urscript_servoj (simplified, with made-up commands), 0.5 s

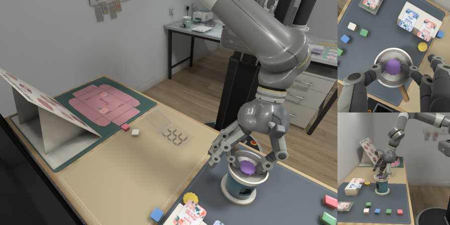R joints 24 69 70 111 -114 65 136, 598 264 126, 32 12 -94, 45 -89 4, 37, tips 0 -32 175, 30 95 176, 0 28 178, -30 95 176. Torso joints 834. Base. Camera 954 297 535, -58 -51 -63, -66 75 0
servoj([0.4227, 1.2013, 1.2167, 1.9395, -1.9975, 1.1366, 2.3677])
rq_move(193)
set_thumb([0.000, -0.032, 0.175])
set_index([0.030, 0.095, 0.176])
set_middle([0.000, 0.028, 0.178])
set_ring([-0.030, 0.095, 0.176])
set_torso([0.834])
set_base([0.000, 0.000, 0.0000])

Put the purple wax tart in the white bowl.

servoj([0.4253, 1.1926, 1.2241, 1.9407, -1.9866, 1.1407, 2.3612])
rq_move(184)
set_thumb([0.000, -0.035, 0.175])
set_middle([0.000, 0.031, 0.178])
set_ring([-0.030, 0.094, 0.176])
set_base([0.000, 0.000, -0.0002])
